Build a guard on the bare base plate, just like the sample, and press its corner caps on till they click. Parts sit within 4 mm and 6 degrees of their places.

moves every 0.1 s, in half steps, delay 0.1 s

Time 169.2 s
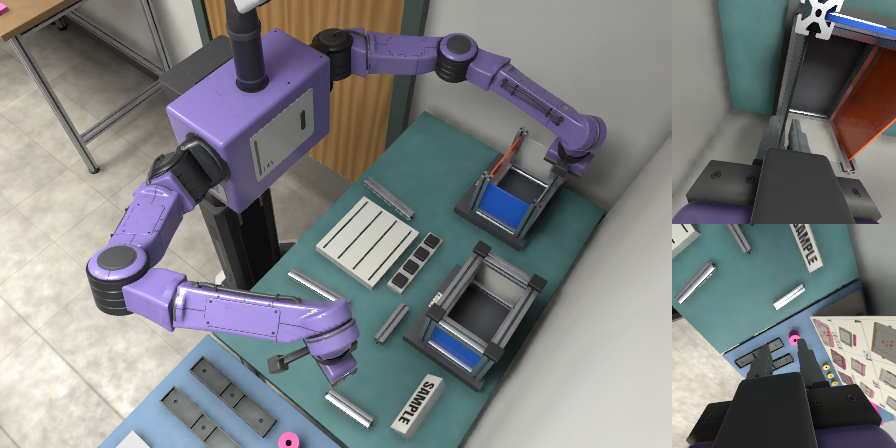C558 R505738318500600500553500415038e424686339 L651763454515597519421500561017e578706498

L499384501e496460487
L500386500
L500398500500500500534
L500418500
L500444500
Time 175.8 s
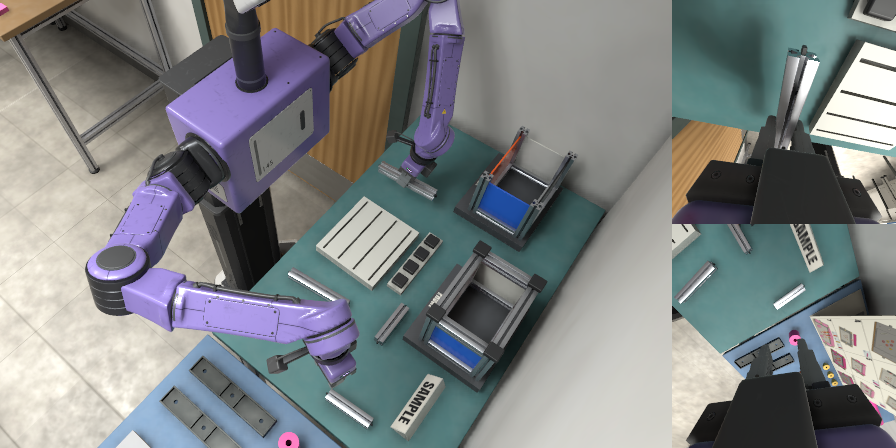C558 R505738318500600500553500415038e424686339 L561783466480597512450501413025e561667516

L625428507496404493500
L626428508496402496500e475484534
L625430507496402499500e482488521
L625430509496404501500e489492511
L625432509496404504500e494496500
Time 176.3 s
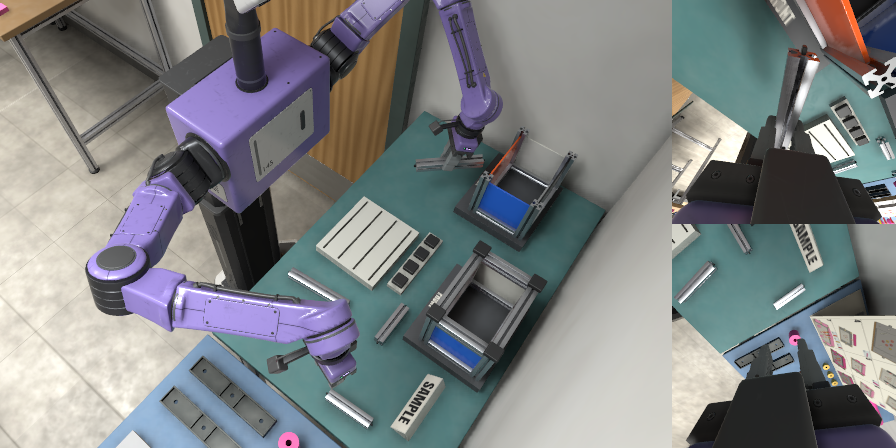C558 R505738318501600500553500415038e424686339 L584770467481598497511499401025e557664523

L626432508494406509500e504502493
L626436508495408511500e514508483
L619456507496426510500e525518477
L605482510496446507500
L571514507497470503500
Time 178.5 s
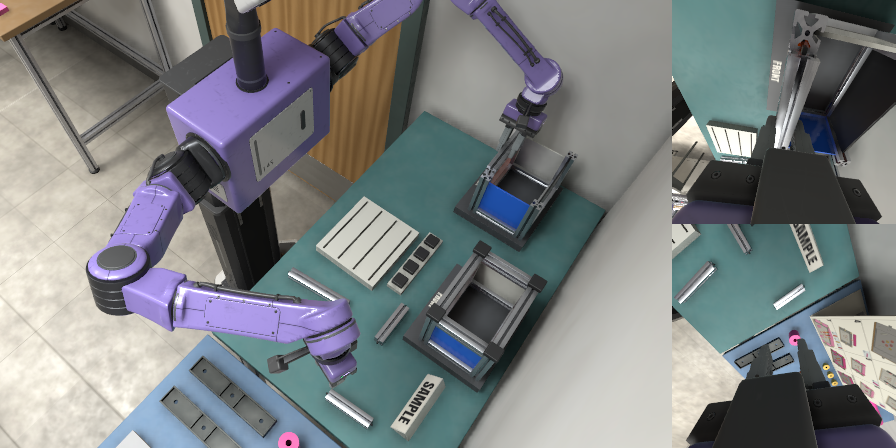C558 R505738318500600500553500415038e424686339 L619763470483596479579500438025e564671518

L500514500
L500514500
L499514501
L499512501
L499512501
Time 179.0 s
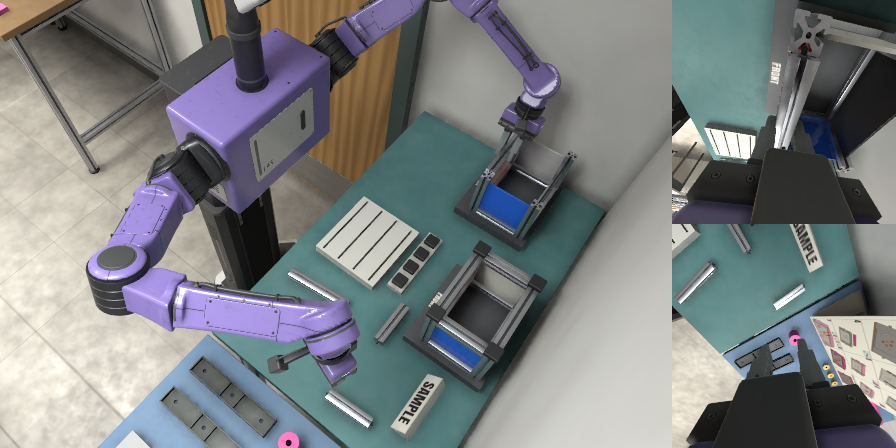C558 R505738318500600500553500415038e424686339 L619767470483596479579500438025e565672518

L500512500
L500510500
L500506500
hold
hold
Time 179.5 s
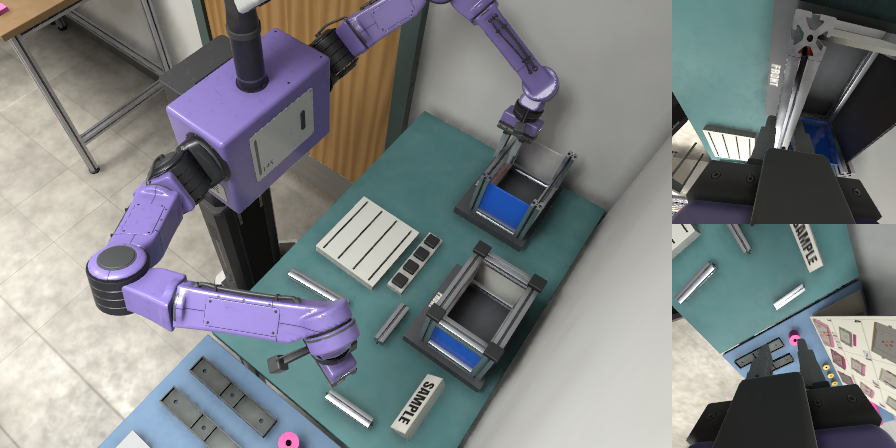C558 R505738318500600500553500415038e424686339 L619768470483596478578500438025e565673518

L500504500500500500513
hold
hold
hold
L499488501
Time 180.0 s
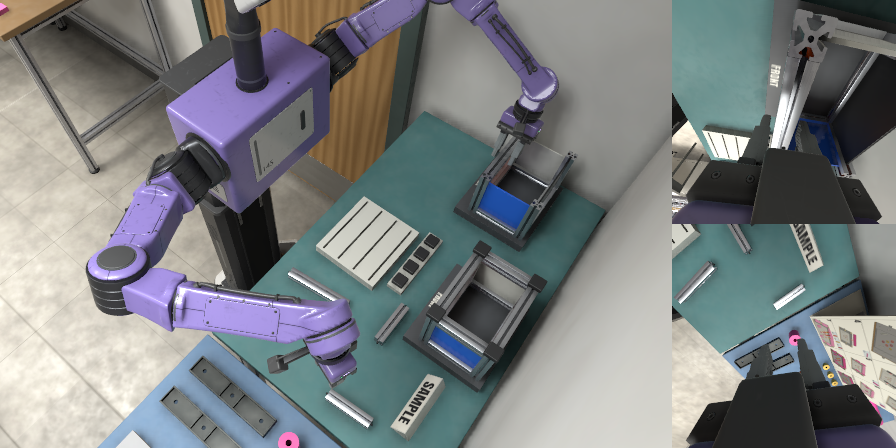C558 R505738318500600500553500415038e424686339 L619769470483596478578500438038e565673518

L497468500
L500442500
L500420500e476472510
L500404500e472468512
L499394499e470466510
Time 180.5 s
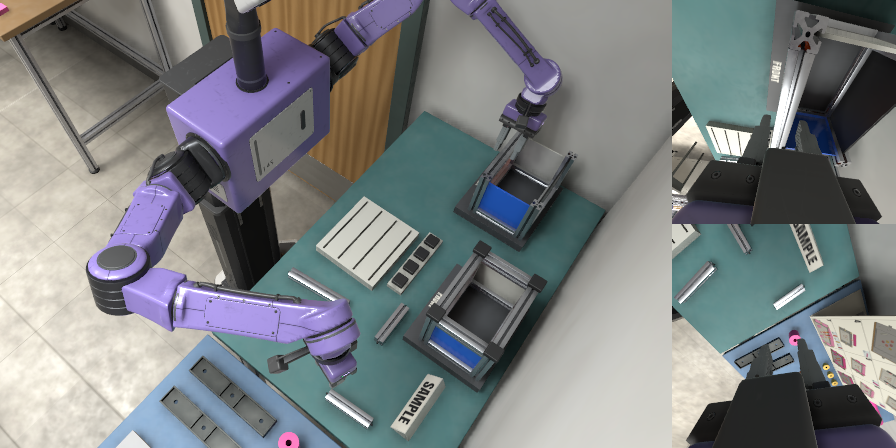C558 R505738318500600500553500415038e424686339 L619759471483596478579500438038e562668519

L500398500e472468506
L500416500e477476503
L500444500
L500470500
L500488500
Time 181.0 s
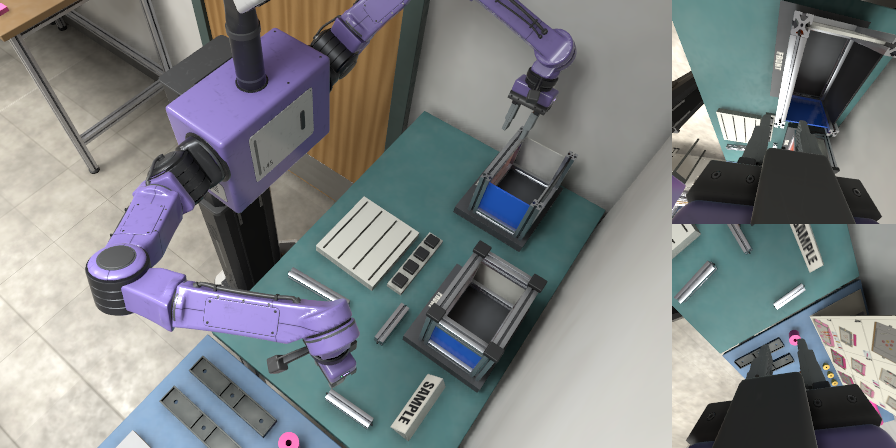C558 R505738318500600500553500415038e424686339 L619742470483596478579500438038e557663520

hold
hold
hold
B499500494
B498500484
B497500470
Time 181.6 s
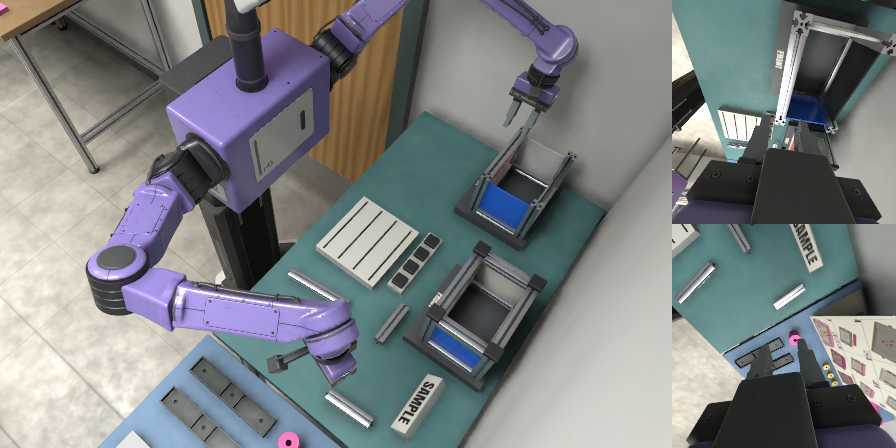C558 R504738318500600500552500415038e421686340 L619741469482596479578500437038e558663518

R496500499 L497498497 B496500458
R494500497 L497498495 B495500448
R494500498 B494500439
B493500432
R497500500 L498500499 B492501425
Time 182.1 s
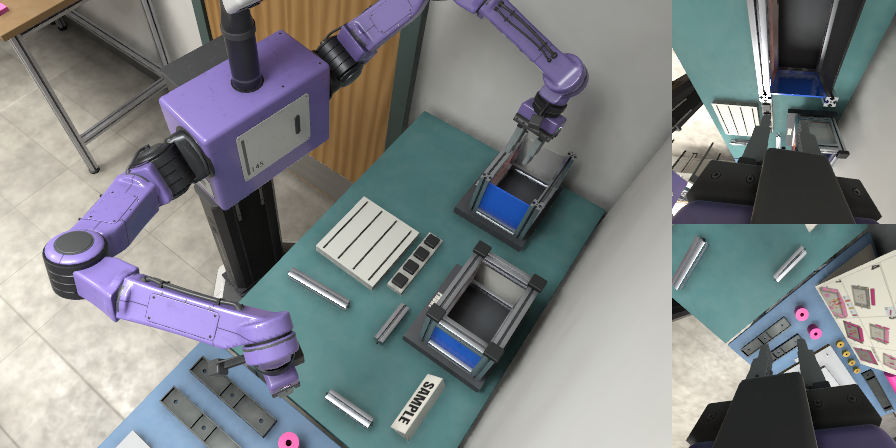C558 R475738313500600500537500407038e395686350 L615741441479596482566500425038e564663499

B491501421
L498498499 B491501419
L498498499 B492501419
B492501420
B492501424
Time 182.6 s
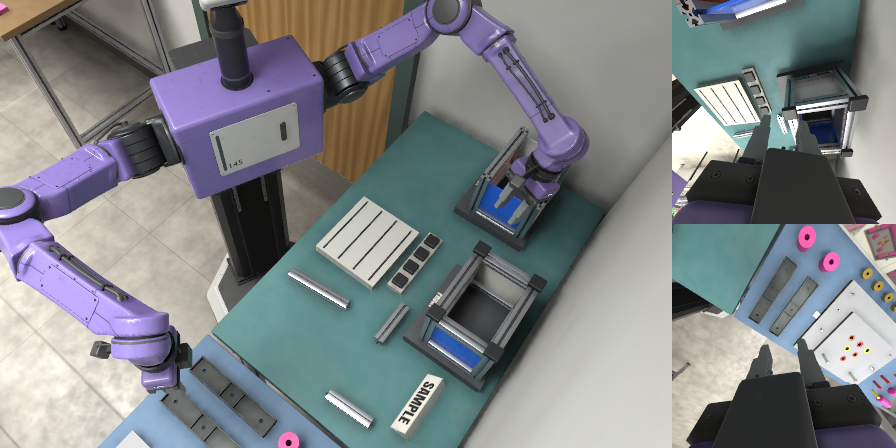C558 R432738316501600500511500401038e368686369 L600741404475596488544500410038e566663475

B492501430
B493500437
B494500445
R502498500 L502500502 B495500455
B496500466
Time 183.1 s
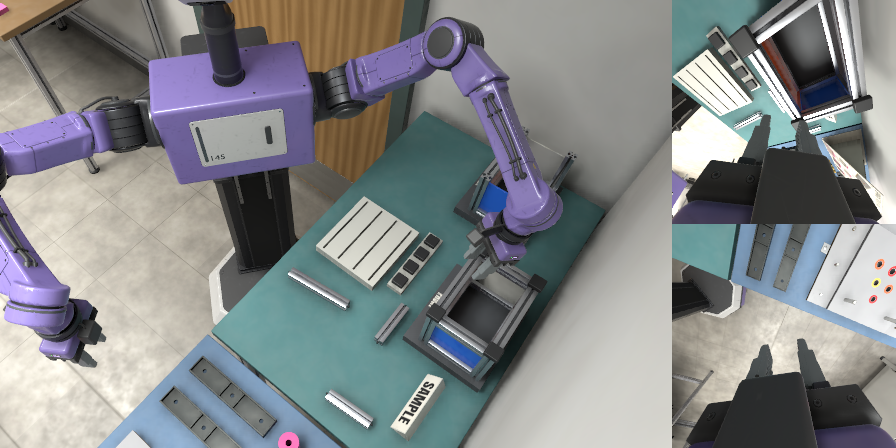C558 R391738330501600500485500401038e342686400 L576741371473596495519500402038e561663446

R504500498 L504500502 B498500478
B499500490
R506500498 L506502502
L504502502
hold
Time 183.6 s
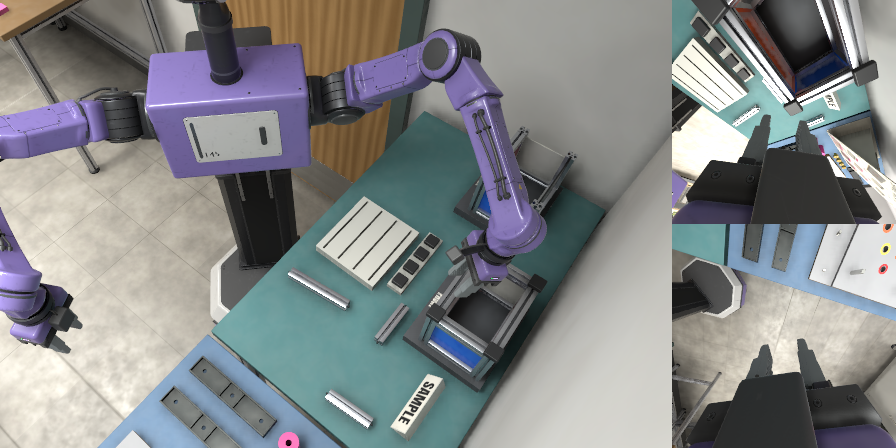C558 R383738333501600500480500402038e339686405 L570741365473596497514500401038e560663443

hold
hold
L480510508500500500513
L460522516500502500500
L430540525502508502500
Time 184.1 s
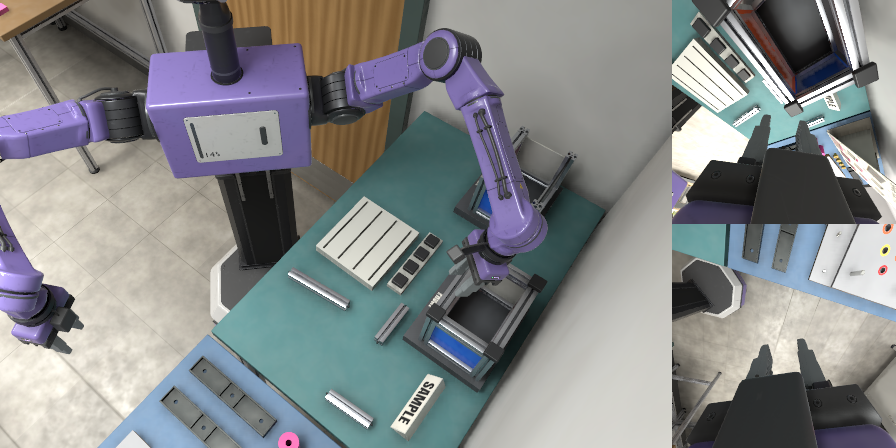C558 R384738333501600500480500402038e339686405 L569742365473596496514500401051e560663444

L406552535502516502500
L386564543504524504500e496492508
L374568549504532506500
L370570551504538510500
L370572551504542512500
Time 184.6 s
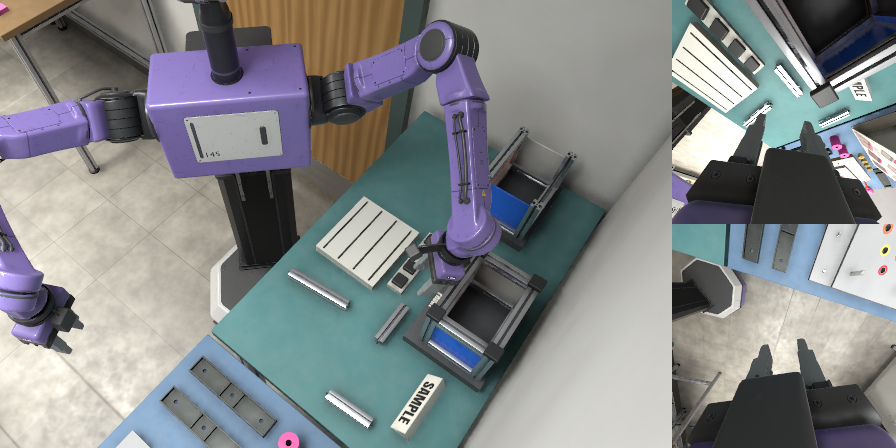C558 R383738333501600500480500402038e339686404 L548754373470595503499502400051e559661445

L368572551504542512500e502516470
L368572551504542514500
L368572551502542514500
L370572551502540516500
L372574551502540516500
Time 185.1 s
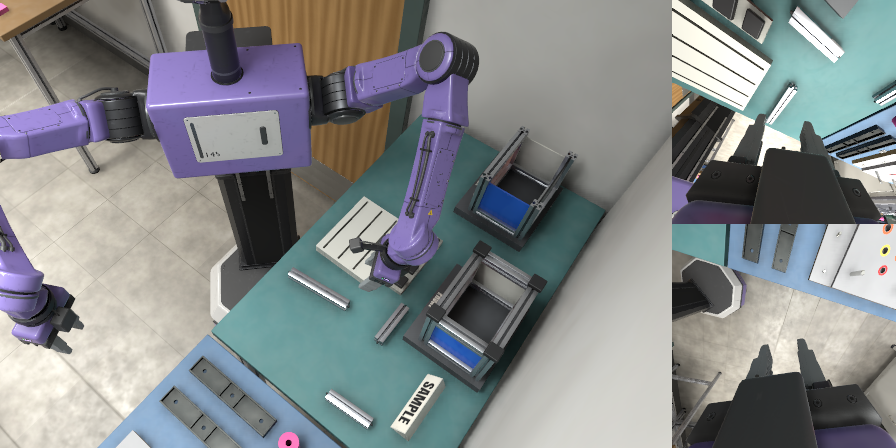C558 R384738333501600500480500402038e339686404 L521769384465593515469504405051e558665436

L376578549502538516500
L392582541502530514500e485552424
L412582533500522512500
L446572520
L472560510
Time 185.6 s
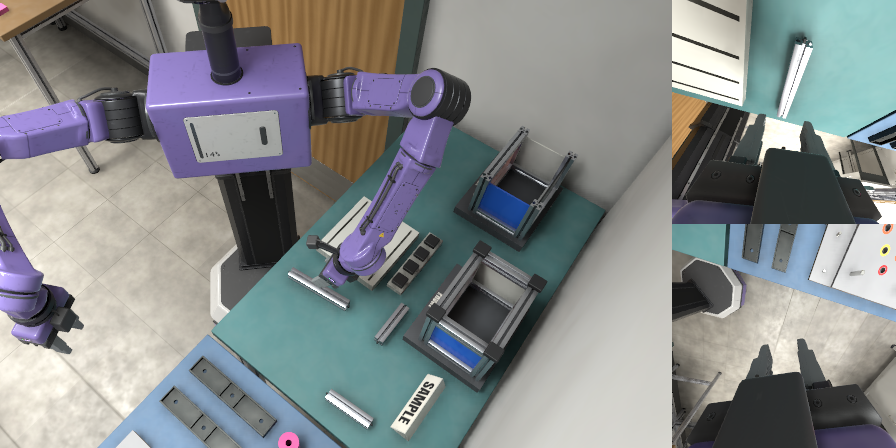C558 R383738333501600500480500402038e339686405 L499784392462589524449501414051e554672423

L492538504
L498520502
hold
L500502500500500500500
hold
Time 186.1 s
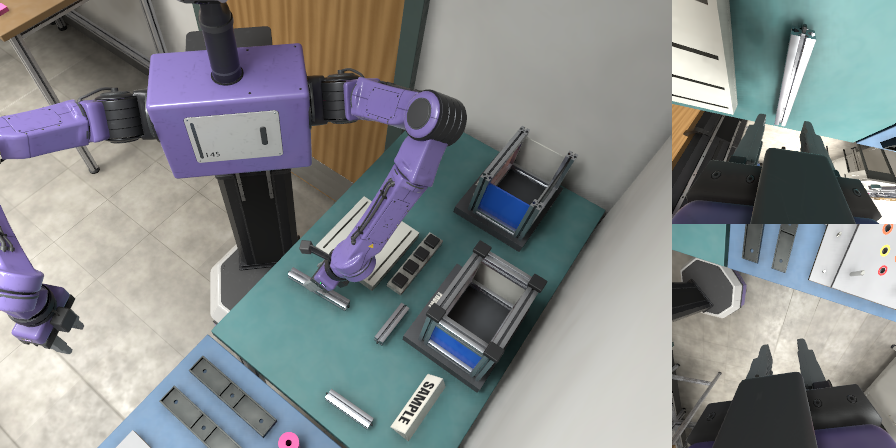C558 R384738333501600500480500402038e339686405 L496792393460588525447500415051e553677418

hold
L502516500
L502536500
L502554500500502500500
L502562500
L500558500
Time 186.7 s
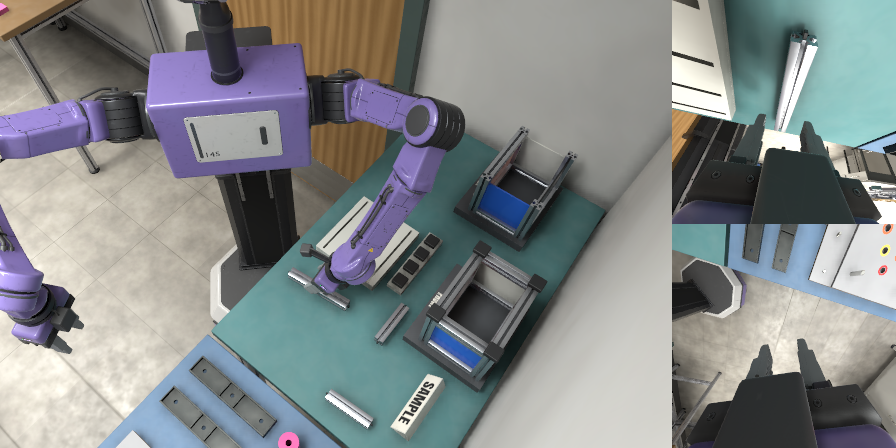C558 R384738333501600500480500402038e339686405 L496798393460588525446500416051e552682414

L500548500
L500530500
L500516500
hold
hold
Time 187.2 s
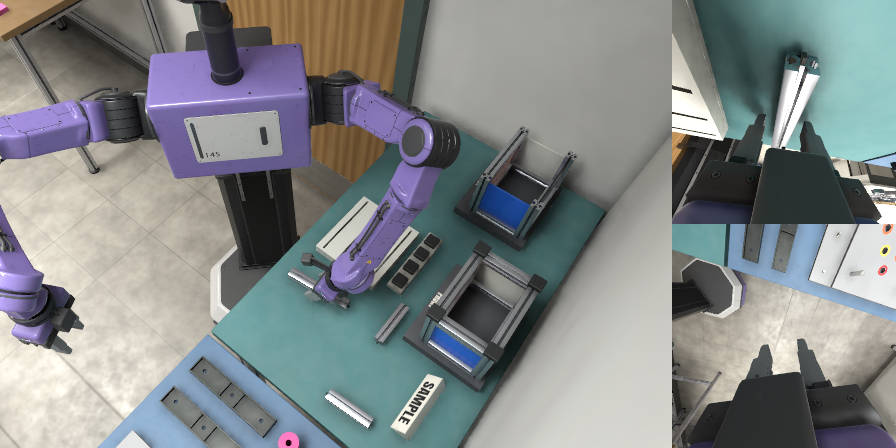C558 R384738333501600500480500402038e339686405 L496806393461588525446500416051e551687411

hold
L500498500500500500460
L500498500500500500460
L500500500500500500460
L500500502500500500475
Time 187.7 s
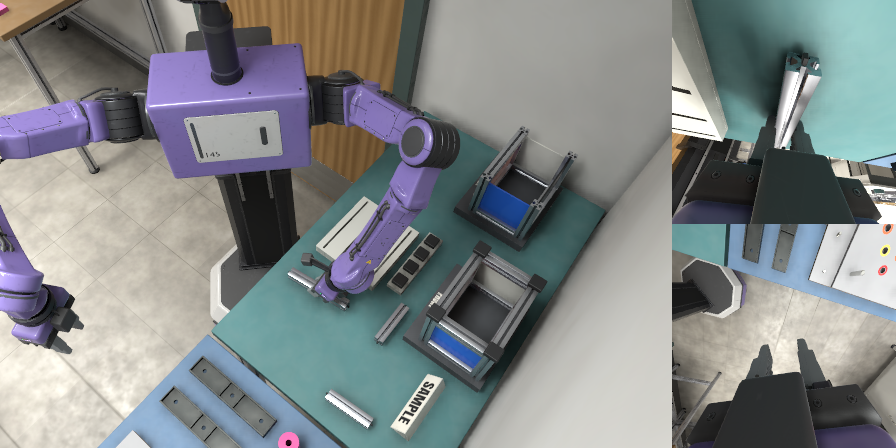C558 R384738333501600500480500402038e339686405 L496806393461588525446500416025e551687411

hold
hold
L500500500
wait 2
L500478500
L502456500e512472522
L510432504
L526418510500498500500
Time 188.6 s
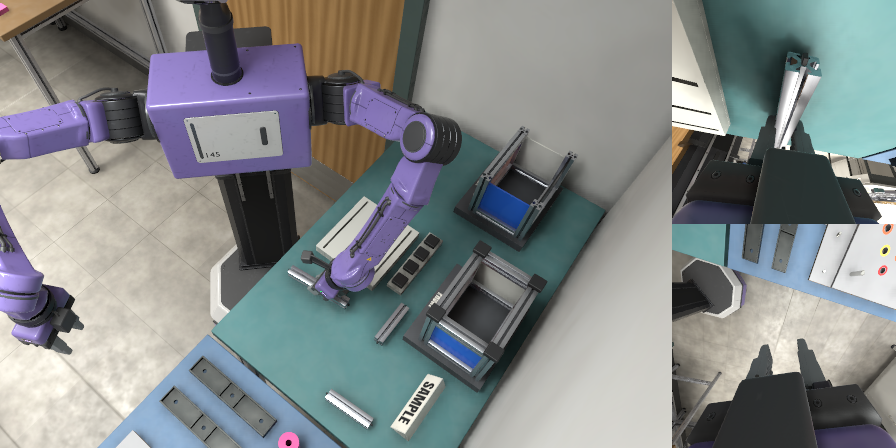C558 R384738333501600500480500402038e339686404 L496800393461588525446500416025e553683414

L560418524500494500500
L594426537502490498500
L622440547502484496500
L634452551502478494500e555460628
L640458553500470492500e545462634
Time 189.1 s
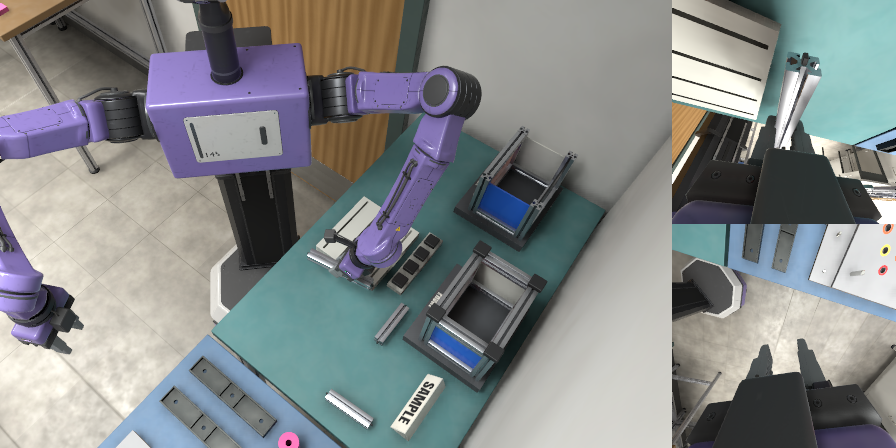C558 R384738333501600500480500402038e339686404 L515786400460589521454500411025e563671435

L640462553500464490500e529462632
L640462553500458490500e499450614
L640464555500456490500e461434578
L642462553500452492500e428420535
L646460551500452492500e418426505
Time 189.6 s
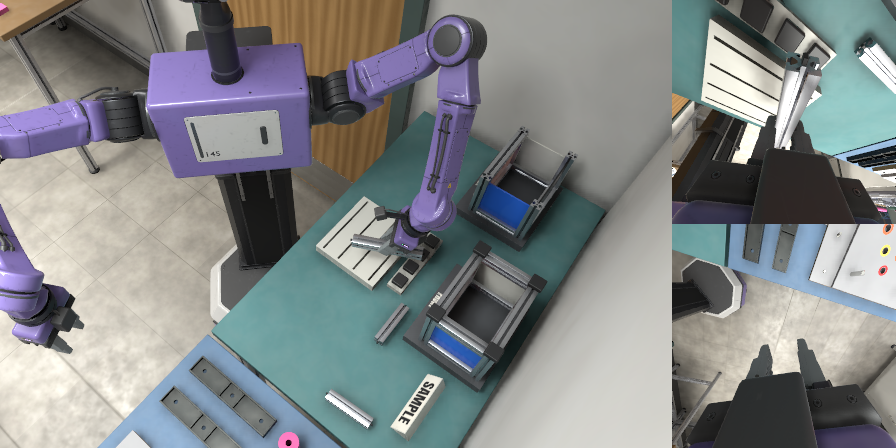C558 R384738333501600500480500402038e339686404 L541779410461591510478501403025e565664455

L648460547498450492500e430444493
L648460549498452494500e452466492
L648460551498452496500e468480482
L648460553498452498500e480494468
L646460551498452498500e492506454
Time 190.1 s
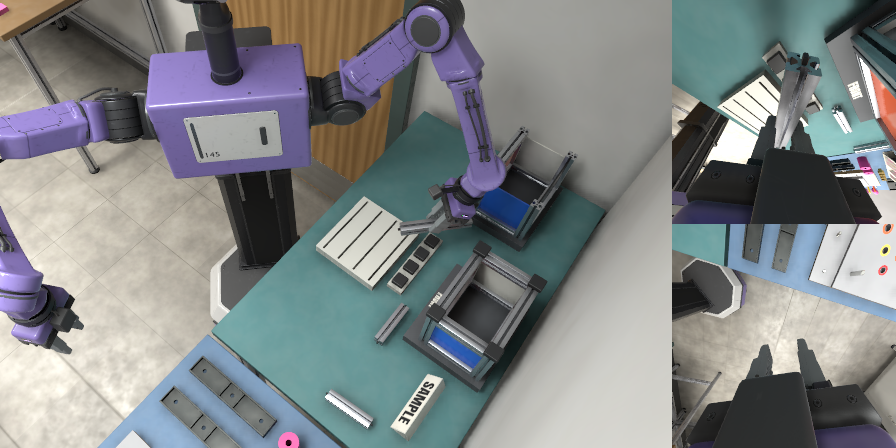C558 R384738333501600500480500402038e339686405 L574770422462592494516500401025e552653454

L644460549496452500500e504518446
L644460549496452500500e520532442
L644460549496452502500e536544454
L644460549496452502500e550552472
L644460551496454504500e564556506
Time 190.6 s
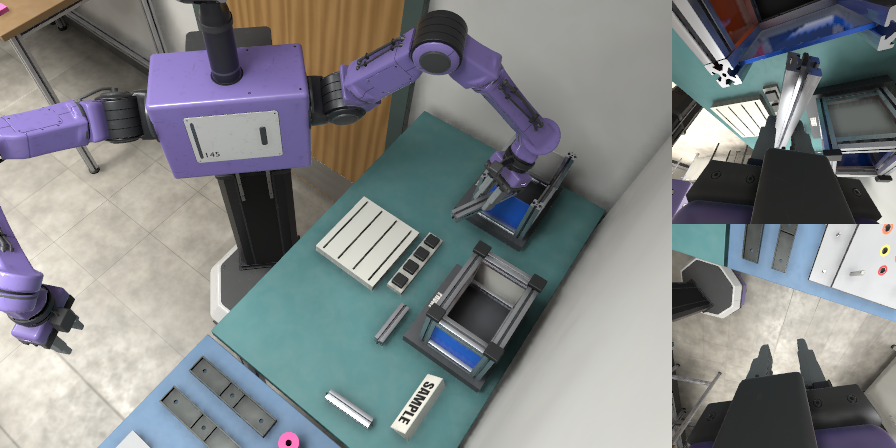C558 R384738333501600500480500402038e339686405 L604761432466592479549499413025e557659444

L644460551496454506500e574558537
L642462553496454508500e578568547
L642466553496458508500e580582559
L638474551496464506500e580598561
L622494545496476504500e574612561
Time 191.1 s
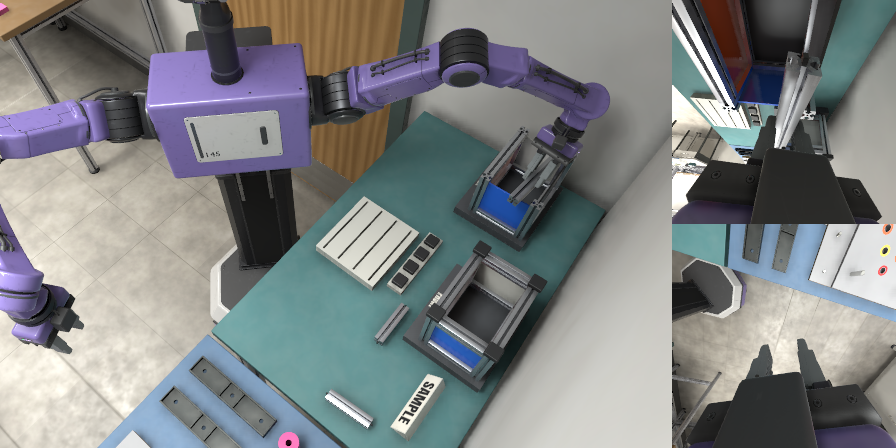C558 R384738333501600500480500402038e339686405 L633754443469589466573500432025e572674454

L598516537498484502500e564614556
L560536524e544590540
L530542512e524558522
L508532502
L500516498
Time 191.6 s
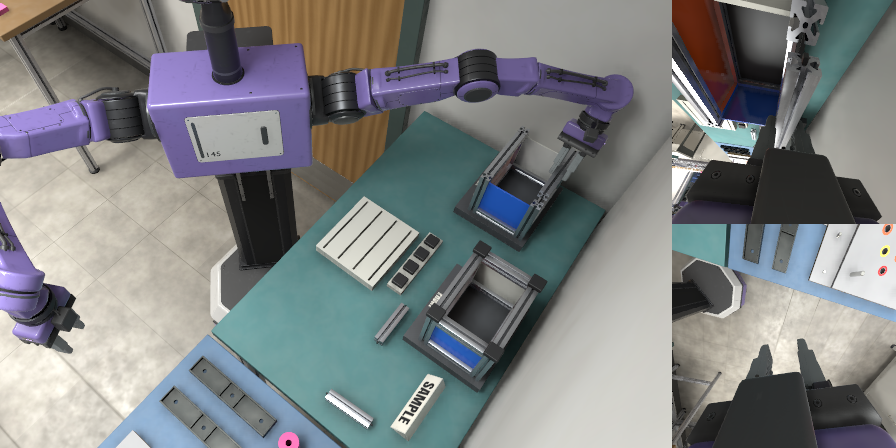C558 R384738333500600500480500402038e339686405 L647759448470588464578500437025e581690461

hold
hold
hold
L500500502
L500500502
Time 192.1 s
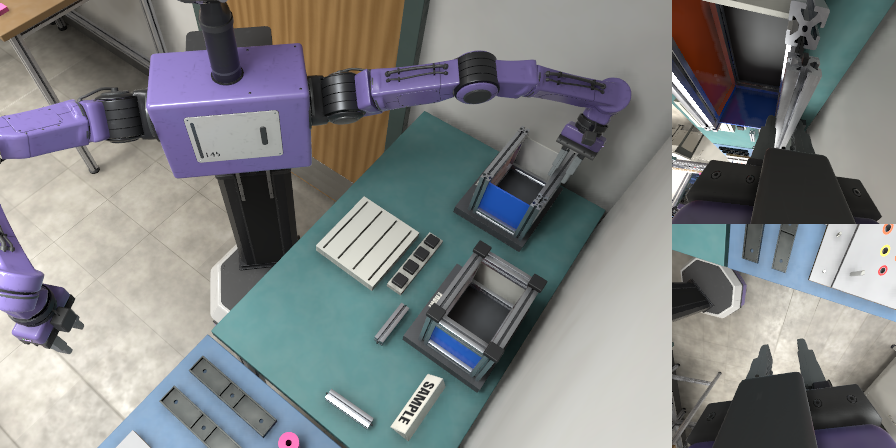C558 R384738333501600500480500402038e339686405 L647760448471588463578500437025e581692461

L498502504500498502500
L498502504
L498504506
L498506504
L498510502
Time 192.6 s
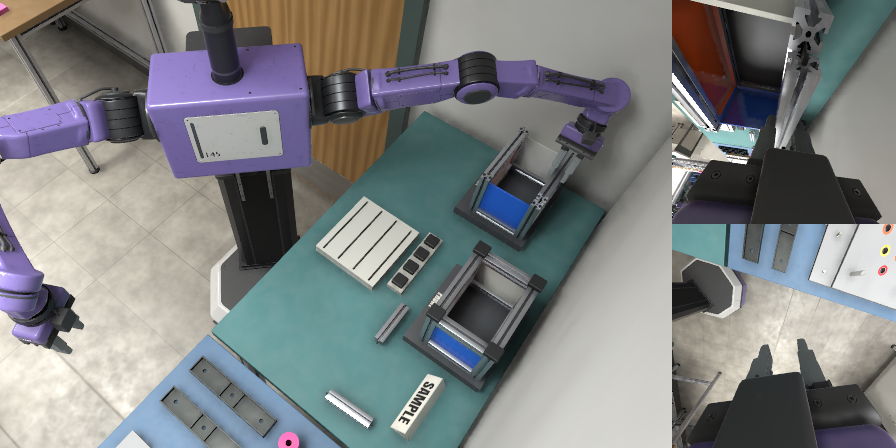C558 R384738333501600500480500402038e339686405 L646761449470588463579501438025e581692462

L498512500
L498512500
L500512500
L500512502
L500514502
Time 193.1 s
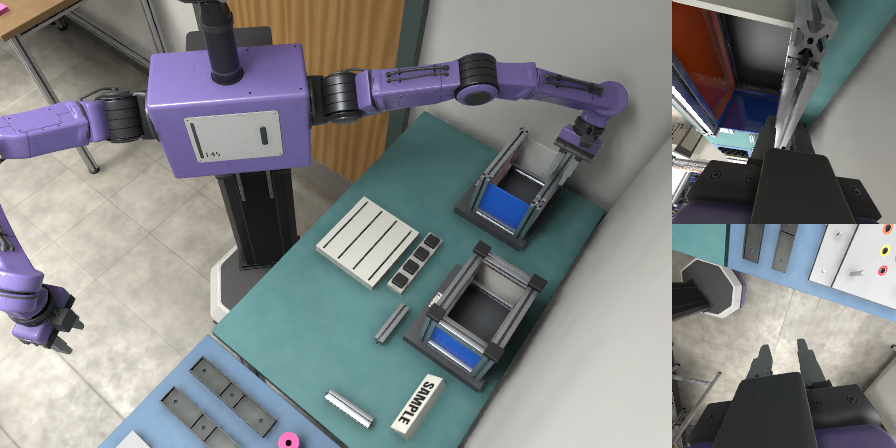C558 R384738333501600500480500402038e339686405 L646764449470588463579501438025e582694462

L500514500
L500512500
L500512500
L500512500
L498512500
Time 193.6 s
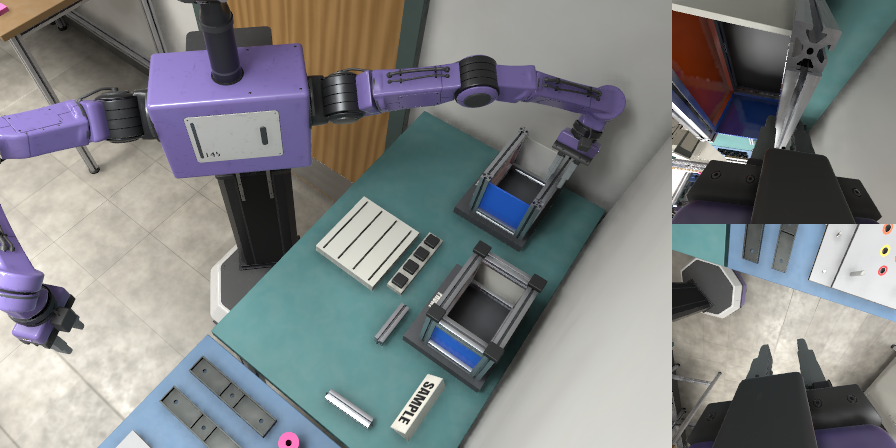C558 R384738333501600500480500402038e339686405 L646767449470588463578501438025e582695462

L498508500
hold
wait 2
L502500500500500500500
hold
hold
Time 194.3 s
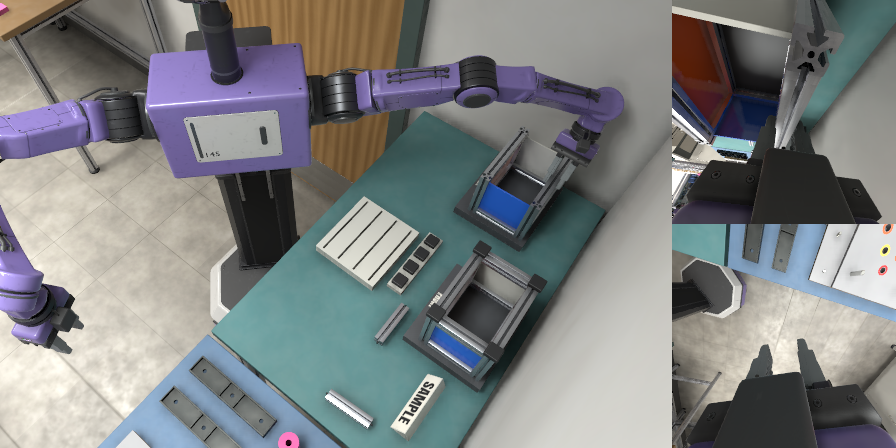C558 R384738333501600500480500402038e339686405 L646768449471588463579500438025e582695462

hold
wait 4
L500498500500500500513
L500500500
hold
hold
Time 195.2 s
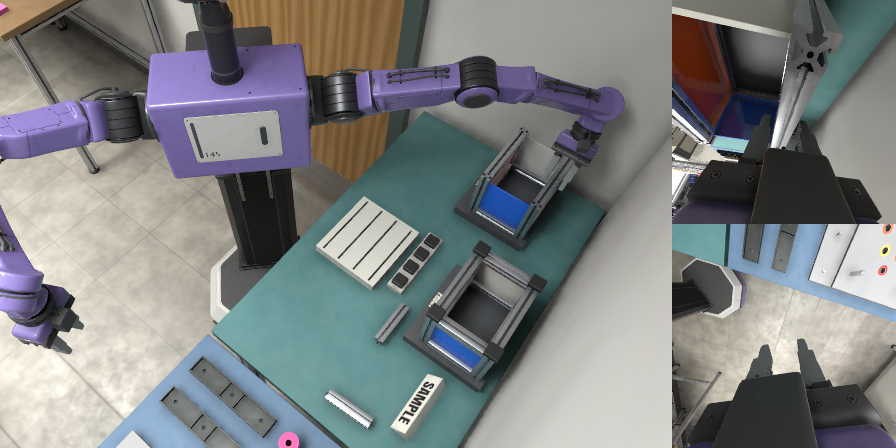C558 R384738333501600500480500402038e339686405 L646768449471588463579500438038e582695462

hold
L498488500
L498468500498500500513
L492444492
L480426482498502500500
L456428456498508496500
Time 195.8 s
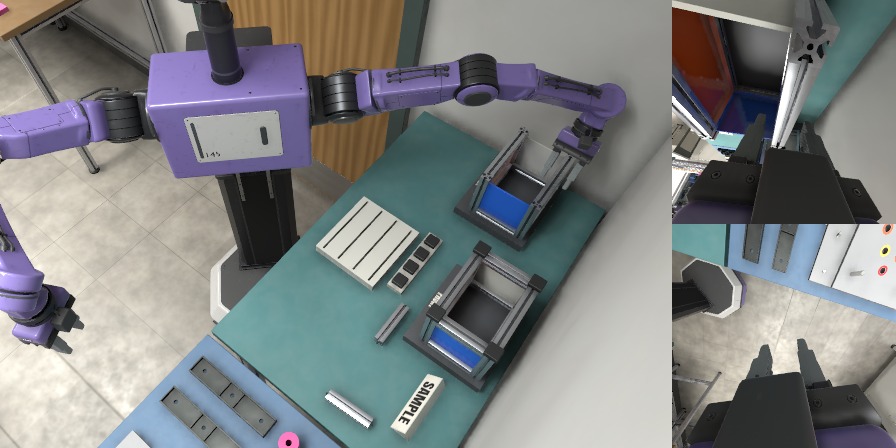C558 R384738333500600500480500402038e339686404 L646762448471588463579500438051e581690461

L427442427496516492500
L403464405494528486500
L391482393492542482500e417404409
L387494389490556476500e413420411
L387500389486568472500e409434419
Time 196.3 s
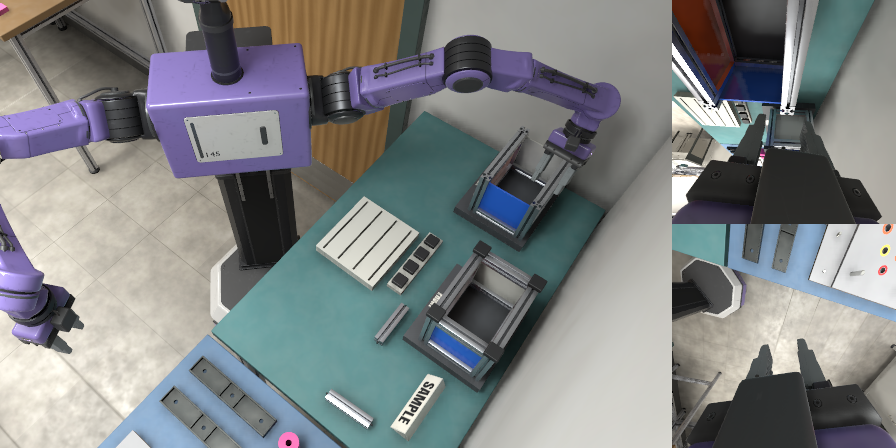C558 R384738333500600500480500402038e339686405 L630753432472589464566491426051e566669445

L391502393484576468500
L397502401484582466500
L403500407484586466500
L407500411484588466500
L411500411486588466500e424472463
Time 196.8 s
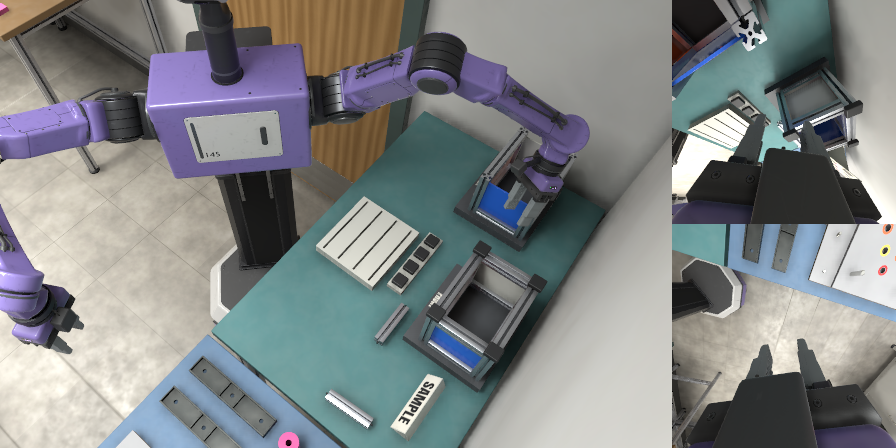C558 R384738333501600500480500402038e339686404 L608753410476592469513472405051e548659434

L413502411486588468500e424478465
L413502411488590468500e426482467
L411502413488590470500e432484475
L411500413488590472500e434486480
L411500413488590472500e436490480
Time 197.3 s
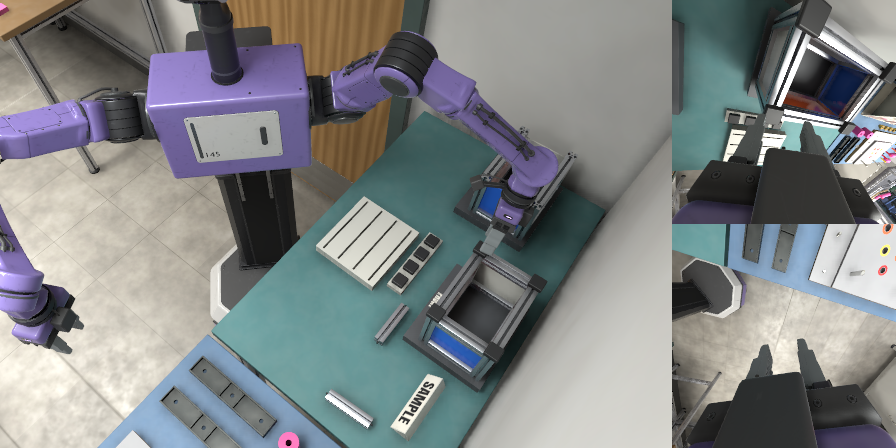C558 R384738333500600500480500402038e339686404 L590753392480595475447468421051e533654427

L413500413490590474500e438496482
L413500413490590474500e442498482
L413500413492590476500e446502482
L413500413492592476500e448504482
L413500413492592476500e452508480
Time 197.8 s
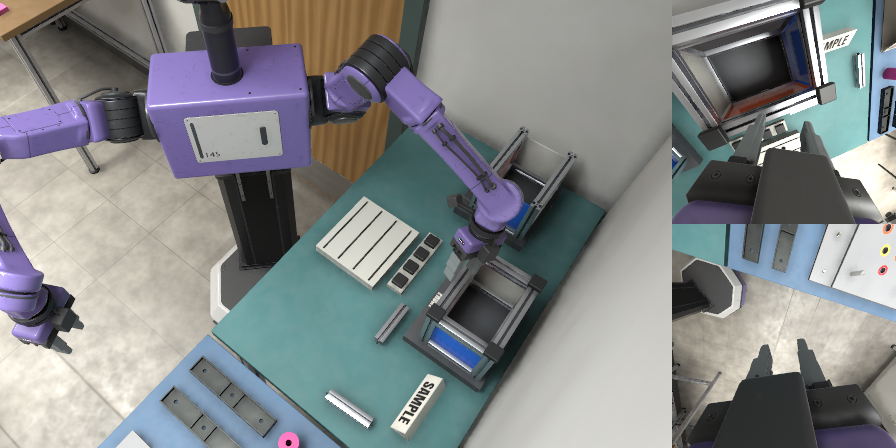C558 R384738333501600500480500402038e339686405 L572753374484597481406479473051e521654423

L413500413492592478500e456510480
L411500413494592478500
L411500413496592480500
L413500411496592482500
L413500411496592482500e470526472
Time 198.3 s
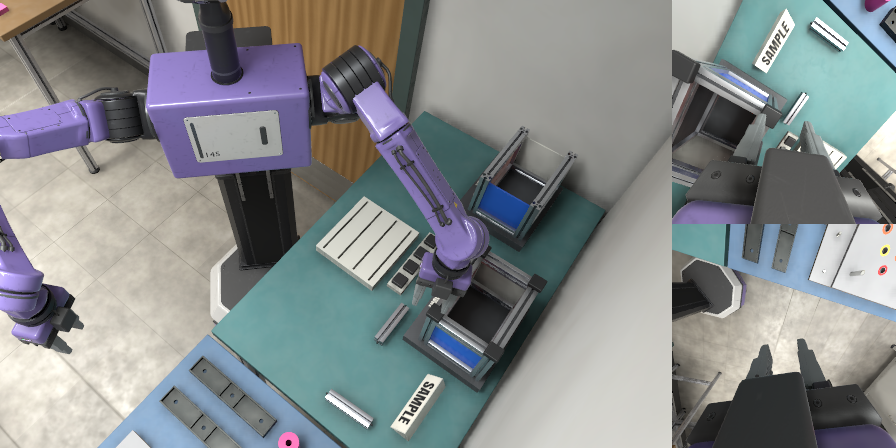C558 R384738333501600500480500402038e339686405 L554753355489598487408495539051e513657418

L413500413498592484500e472532468
L413500413498592484500e472536466
L411500413498592486500
L413502413500592486500
L413512413500594488500
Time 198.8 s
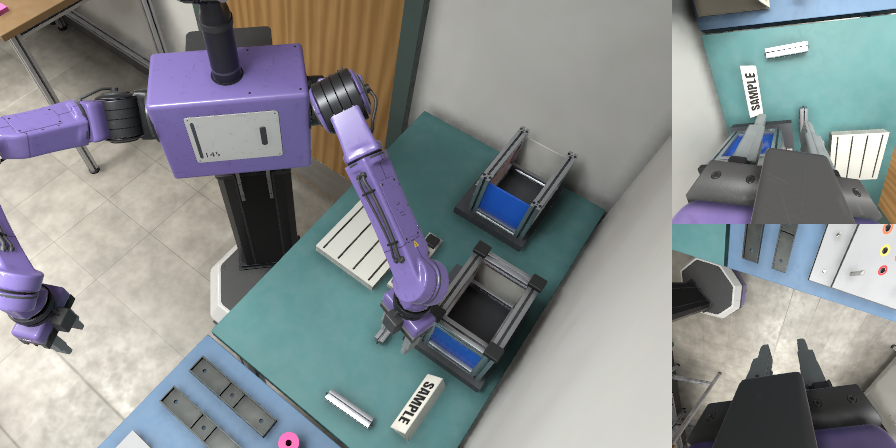C558 R384738333501600500480500402038e339686405 L535753337493599492452504588051e508665411

L417524415502594488500
L423548423502594490500
L434574434502592490500
L450606450502588492500e496604450
L470632468502580494500e498608456
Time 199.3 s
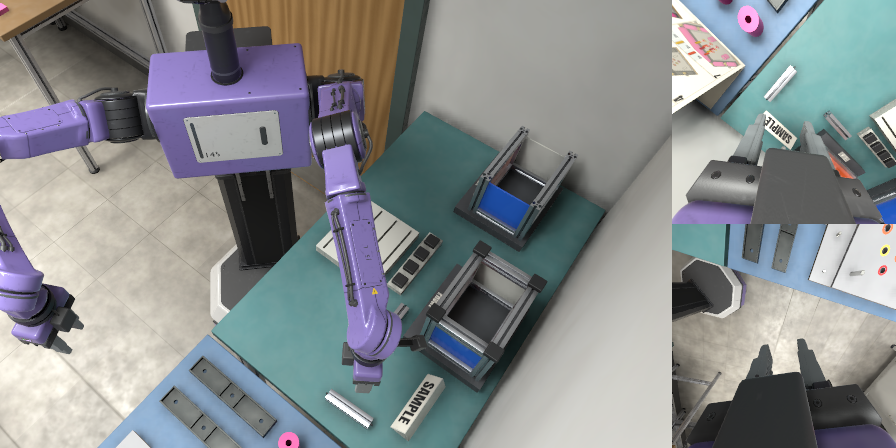C558 R384738333501600500480500402038e339686405 L519762321498600497519503598051e508683400

L484642484502564496500
L494636494502544496500
L500614500500526498500
L502588502
L502556502498504500500
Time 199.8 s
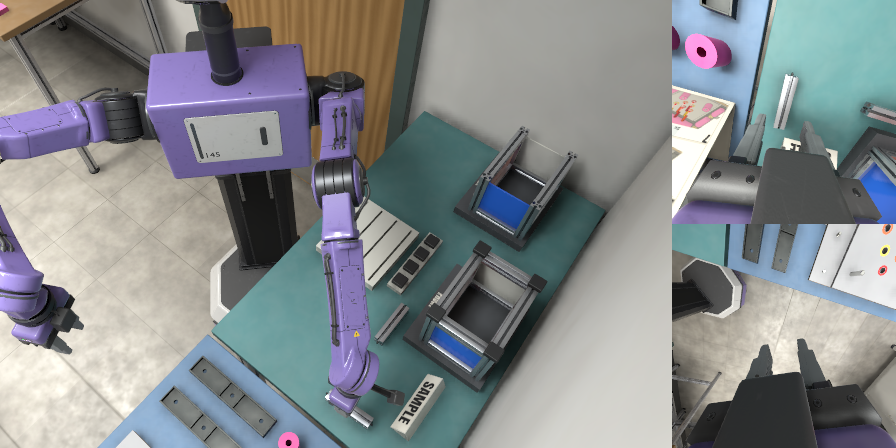C558 R384738333501600500480500402038e339686405 L516788318500600500554500584051e509701394

L500530502
hold
hold
hold
hold
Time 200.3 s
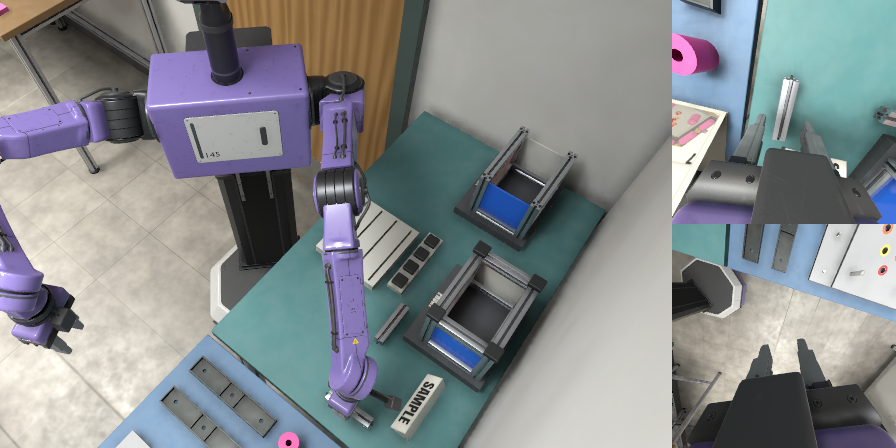C558 R384738333501600500480500402038e339686405 L516794318500600500555500583051e509704394

L502516498
L502536498
L502554500502500500500
L500560500
L500558500
L500548500
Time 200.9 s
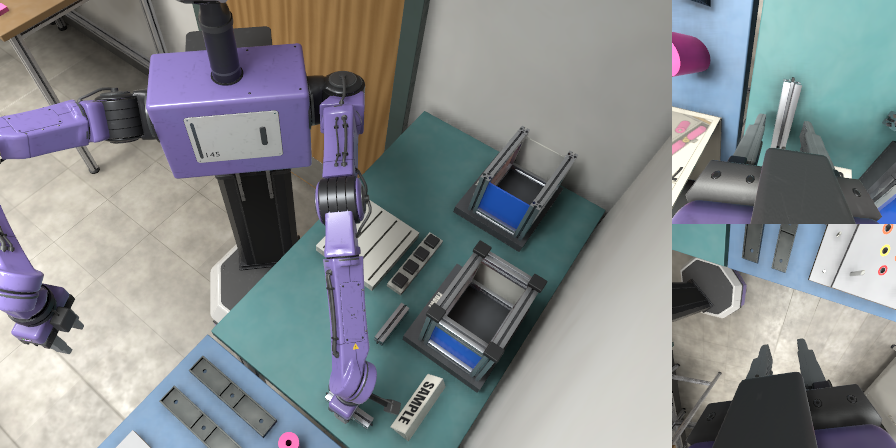C558 R384738333501600500480500402038e339686405 L516802318500600501555499584051e511713393

L500532500
hold
hold
L500500500
L500500500500500500460
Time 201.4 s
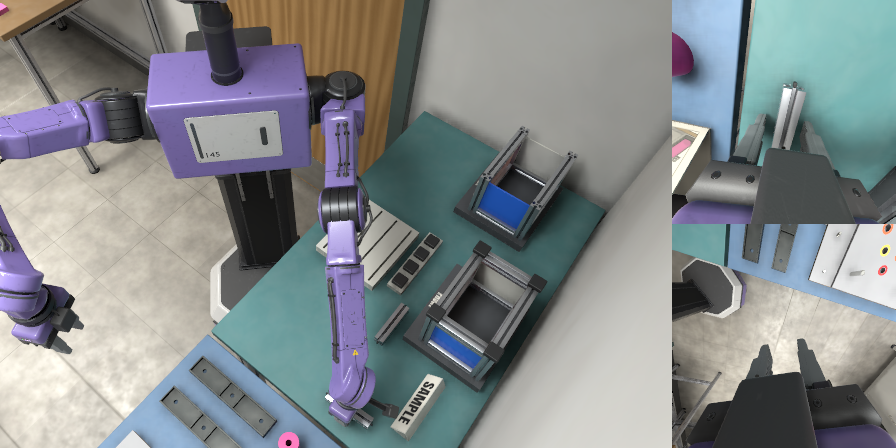C558 R384738333501600500480500402038e339686405 L516807317500600500555499583051e511718394

L500498500500500500460
L500500500500500500460
L500500500500500502476
hold
hold
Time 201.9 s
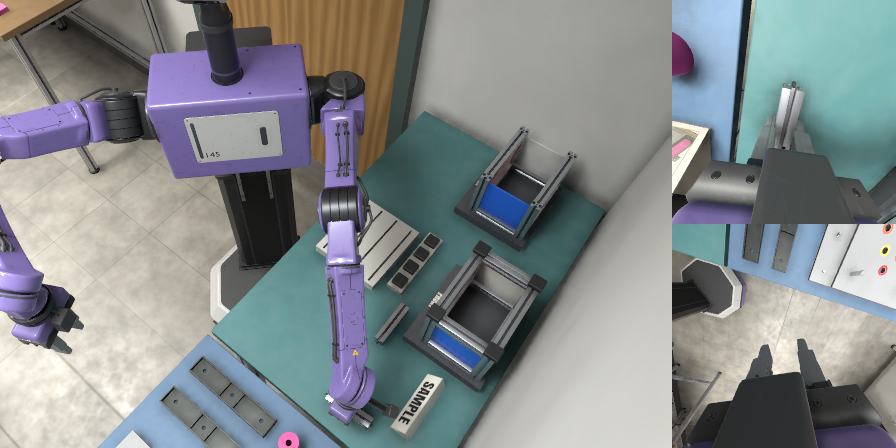C558 R384738333501600500480500402038e339686405 L516807317500600500555500583024e511718394

L500500502500500500500
hold
hold
hold
L500476500
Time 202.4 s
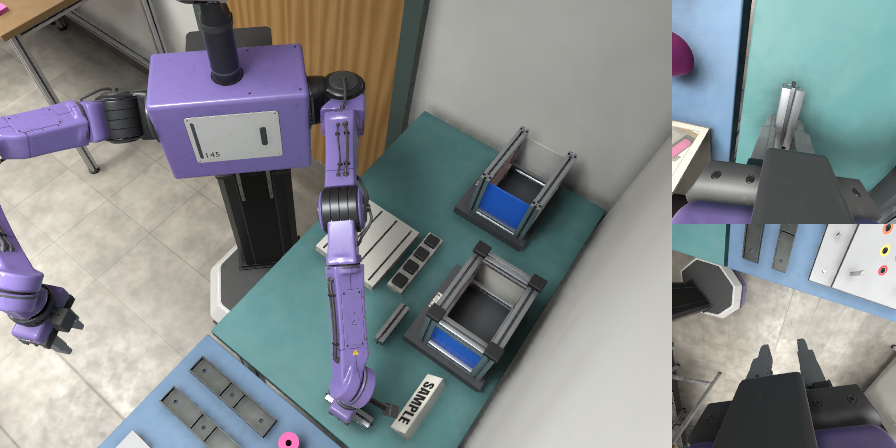C558 R384738333501600500480500402038e339686405 L516807318500600500555500583024e511717394

L500452500
L500420500
L500402502
L500390502
L500386502e490420510
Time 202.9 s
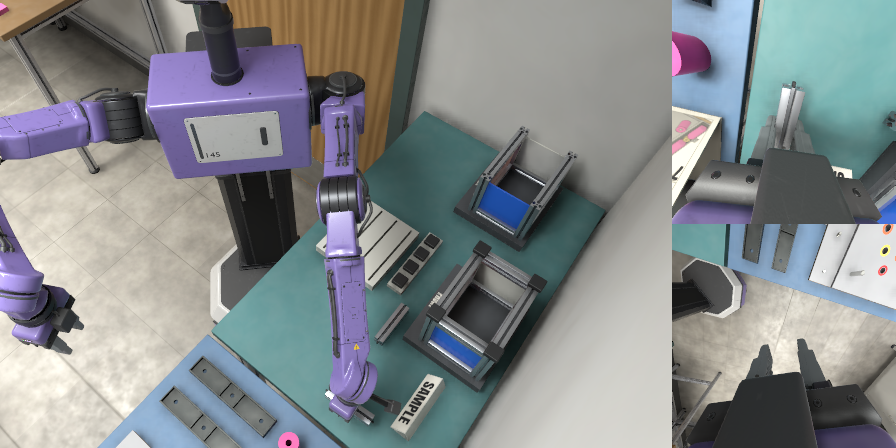C558 R384738333501600500480500402038e339686404 L517795317500600500555500584024e510703394

L500384500e490426514
L500384500e492432516
L500384500
L502384502
L508384510
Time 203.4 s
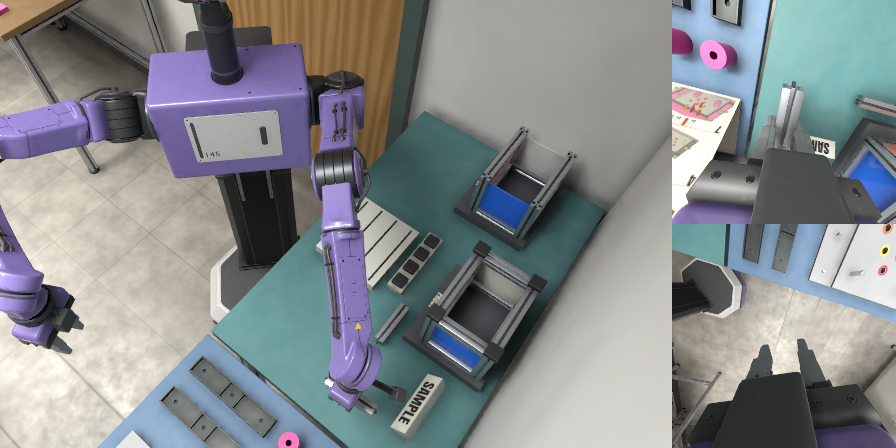C558 R384738333501600500480500402038e339686404 L516774317500600500555500583024e509691396

L518386522500498500500
L544408554500492500500
L571436587500486500500e506394560
L593466613502476500500e507396568
L601484625502468500500e509410568
